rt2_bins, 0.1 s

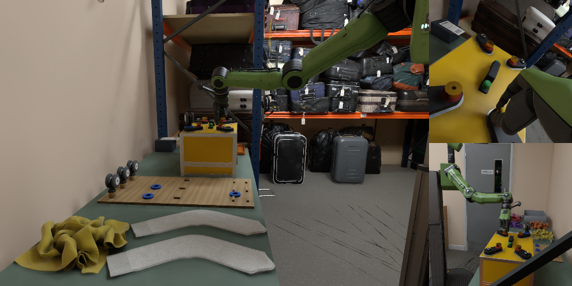R 445 -673 236, 4 -2 -100, -45 -89 0, 0, tips 20 39 121, 17 61 124, 6 44 63, -10 42 57. Base. Camera 818 463 391, -29 -93 -20, -95 30 0

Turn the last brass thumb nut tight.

0 126 128 128 127 124 122 255 127 128 129 128 128 128 128 128 128 128 128 128 128 128 128
